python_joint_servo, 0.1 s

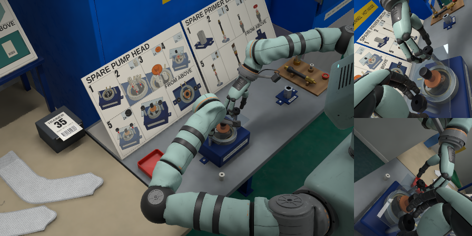R joints 90 60 -69 104 127 -67 -5, 478 -67 133, 0 -1 -100, 12 99 -1, 34, tips 13 15 104, 21 62 105, 4 63 105. L joints 77 52 -52 116 95 -87 59, 477 54 133, 0 1 -100, -70 71 1, 34, tips 12 -16 104, 22 -61 105, 5 -63 105. Torso joints 227. Base. Camera -151 780 1160, 51 -48 -71, -70 -71 -3
right.servo_j([1.566, 1.040, -1.207, 1.814, 2.220, -1.166, -0.088])
right.gripper.move(0.034)
right.move_thumb(0.013, 0.015, 0.104)
right.move_index(0.021, 0.062, 0.105)
right.move_middle(0.004, 0.063, 0.105)
left.servo_j([1.352, 0.915, -0.900, 2.031, 1.654, -1.515, 1.022])
left.gripper.move(0.034)
left.move_thumb(0.012, -0.016, 0.104)
left.move_index(0.022, -0.061, 0.105)
left.move_middle(0.005, -0.063, 0.105)
torso.move(0.227)
base.move(0.000, 0.000, 0.000)

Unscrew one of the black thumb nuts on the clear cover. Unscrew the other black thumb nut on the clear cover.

right.servo_j([1.686, 1.115, -1.356, 2.008, 1.789, -1.008, 0.623])
right.gripper.move(0.033)
right.move_thumb(0.012, 0.016, 0.104)
right.move_middle(0.004, 0.062, 0.105)
left.servo_j([1.294, 0.880, -0.807, 1.873, 1.946, -1.467, 0.348])
left.gripper.move(0.033)
left.move_index(0.020, -0.062, 0.105)
left.move_middle(0.005, -0.062, 0.105)
